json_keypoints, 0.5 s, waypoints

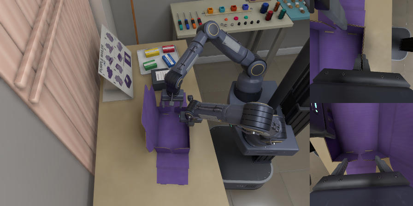R 512 4 888, 2 0 -100, 100 0 2, 85. L 423 85 849, 4 -26 -96, -100 1 -5, 3. Base. Camera 525 707 1928, 7 -57 -82, -100 -4 -5
{"right": {"points": [509.4, 4.1, 1008.4, 459.9, 4.1, 887.2, 564.5, 3.9, 889.6]}, "left": {"points": [417.7, 116.2, 964.3, 411.3, 85.0, 848.0, 433.9, 84.7, 849.0]}, "base": [0.0, 0.0, 0.000]}

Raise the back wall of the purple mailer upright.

{"right": {"points": [512.8, 3.4, 1000.7, 466.0, 3.4, 880.9, 558.7, 3.1, 880.6]}, "left": {"points": [419.1, 115.9, 964.1, 391.0, 84.8, 847.1, 455.4, 84.2, 849.6]}, "base": [0.0, -0.1, 0.000]}
